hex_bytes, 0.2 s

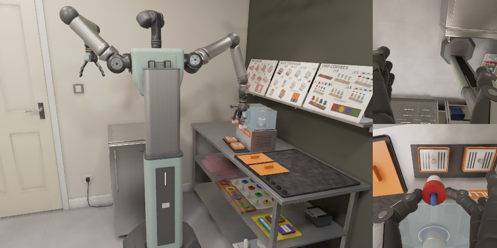R 412 506 1876, -2 100 0, -23 -1 97, 31, tips 0 -26 144, 23 81 144, 0 22 146, -23 78 145. L -657 164 1839, 0 100 0, 96 0 27, 126, tips 0 76 145, 23 -74 147, 0 -74 147, -23 -74 147. Base. Camera 728, 0 27 96, 100 -1 0

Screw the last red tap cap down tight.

800800800800800800E05800800800800800800800800800800800800800800800800800800000800800800800800800800800800800800800800800800
